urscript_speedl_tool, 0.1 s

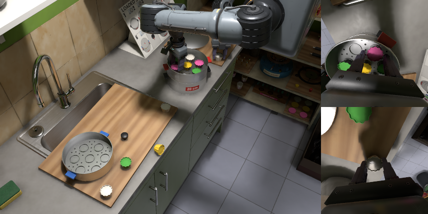R 301 1095 1353, 0 100 0, 100 0 -1, 44. L 66 1021 1198, 0 100 0, -59 0 81, 53. Base. Camera 1138, -1 74 67, 100 1 0

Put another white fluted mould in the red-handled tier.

speedl(in_tool([-0.012, -0.007, -0.142, 0.00, 0.00, 0.00]), a=5) # right
rq_move(162) # right
speedl(in_tool([0.054, -0.034, -0.177, 0.00, 0.00, 0.00]), a=5) # left
rq_move(111) # left
set_base([0.000, 0.000, 0.00])
